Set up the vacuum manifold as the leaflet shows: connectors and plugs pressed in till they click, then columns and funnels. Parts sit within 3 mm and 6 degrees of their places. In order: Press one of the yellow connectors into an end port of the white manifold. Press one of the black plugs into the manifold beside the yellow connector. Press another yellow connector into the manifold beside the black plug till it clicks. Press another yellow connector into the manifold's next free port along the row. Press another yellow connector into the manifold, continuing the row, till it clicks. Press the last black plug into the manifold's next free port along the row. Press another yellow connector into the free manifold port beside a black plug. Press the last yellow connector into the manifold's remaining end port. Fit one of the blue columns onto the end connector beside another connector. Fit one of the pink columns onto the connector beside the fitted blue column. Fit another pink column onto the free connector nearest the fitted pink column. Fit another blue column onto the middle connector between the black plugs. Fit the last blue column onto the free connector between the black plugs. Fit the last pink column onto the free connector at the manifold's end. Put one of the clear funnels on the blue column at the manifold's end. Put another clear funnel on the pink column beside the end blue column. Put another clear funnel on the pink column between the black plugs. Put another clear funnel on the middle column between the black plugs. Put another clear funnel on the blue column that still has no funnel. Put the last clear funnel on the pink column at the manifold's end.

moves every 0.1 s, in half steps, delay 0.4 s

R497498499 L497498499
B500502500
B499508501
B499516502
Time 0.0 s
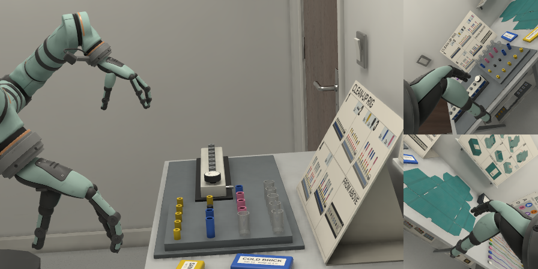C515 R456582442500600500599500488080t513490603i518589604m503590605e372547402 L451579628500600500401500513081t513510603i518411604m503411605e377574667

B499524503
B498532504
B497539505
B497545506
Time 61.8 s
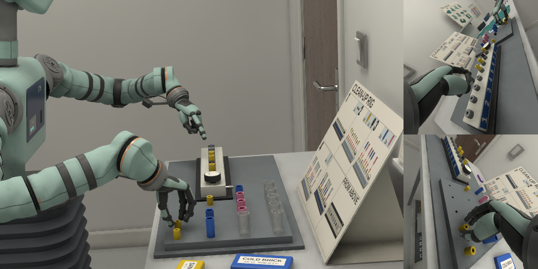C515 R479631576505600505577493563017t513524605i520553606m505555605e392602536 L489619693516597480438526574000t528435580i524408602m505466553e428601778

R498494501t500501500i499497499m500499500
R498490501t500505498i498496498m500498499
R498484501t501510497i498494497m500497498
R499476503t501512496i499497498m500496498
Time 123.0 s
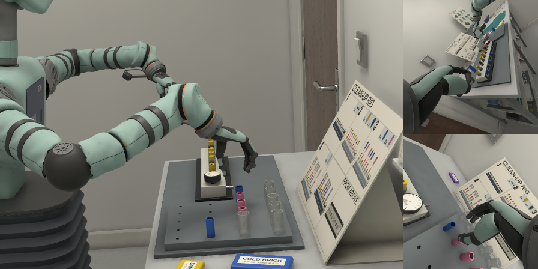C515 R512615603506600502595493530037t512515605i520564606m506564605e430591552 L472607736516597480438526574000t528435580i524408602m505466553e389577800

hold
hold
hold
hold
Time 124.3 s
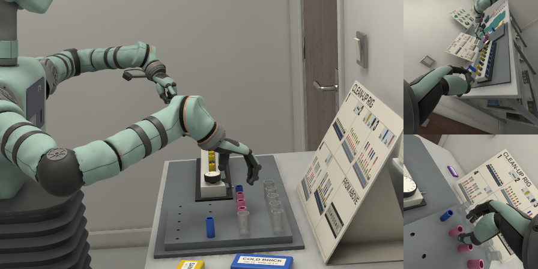C515 R513620598506600502595493530037t512515605i520564606m506564605e428593550 L472607737516597480438526574000t528435580i524408602m505466553e389577800

R497518499t500505500i500493500m500495500
R497512499t500505500i500493500m500495500
R497506499t500506500i500493500m500495500
R497504499t500506500i500493500m500495500
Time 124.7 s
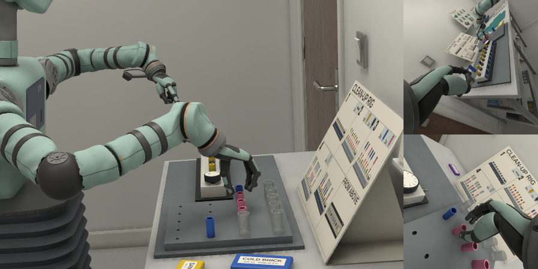C515 R513624598506600502595493530024t512521605i520558606m506559605e427595550 L472607737516597480438526574000t528435580i524408602m505466553e389577800

Rt500501499i500498499m500495500
Rt501502499i499497499m500499500
R499498498t501508498i499493498m500498499
R499492498t502513497i498492498m500497498
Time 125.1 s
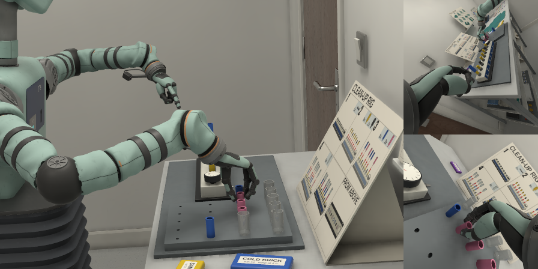C515 R513628598506600502595493530013t512526605i520551606m506553605e427596551 L472607737516597480438526574000t528435580i524408602m505466553e389577800

R499482498
R498472501
R495454509
R494440519
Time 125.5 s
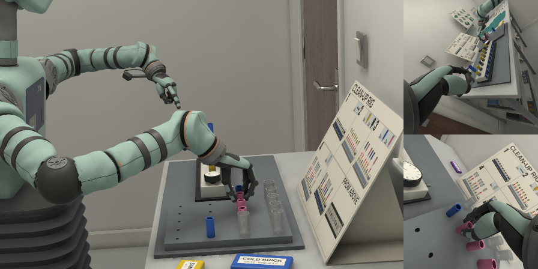C515 R513628598506600502595493530011t512526605i521550606m506551606e427597551 L472607737516597480438526574000t528435580i524408602m505466553e389577800

R492442544
R487452571
R485468587
R484480595
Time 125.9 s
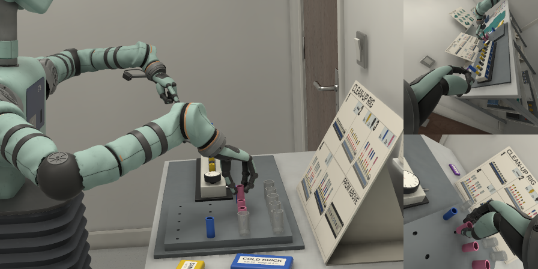C515 R513622599506600502595493530010t512528605i520549607m506551605e428594550 L472607736516597480438526574000t528435580i524408602m505466553e389577800

R484486596
R484488595
R484490595
R484490595e539504563
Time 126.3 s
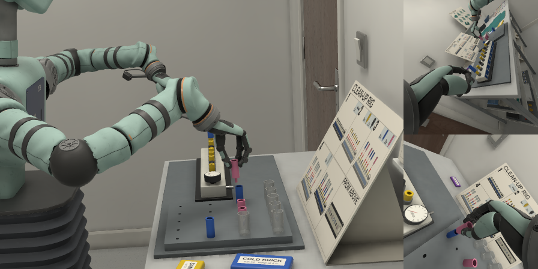C515 R511612613506600501595493530010t512528605i520549607m506551605e435589555 L472607737516597480438526574000t528435580i524408602m505466553e389577800

R484488595e538504568
R484488595
R483488593
R483490593
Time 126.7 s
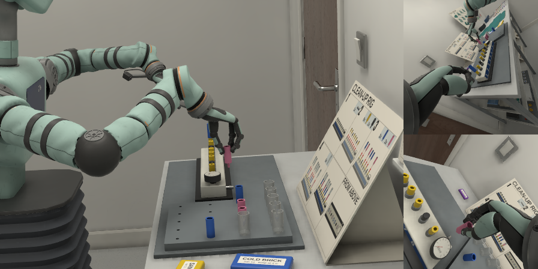C515 R507610638506600501595494530010t512528605i520549607m506551605e446589571 L472607737516597480438526574000t528435580i524408602m505466553e389577800

R483488593
R483488593
R483490588
R486490580
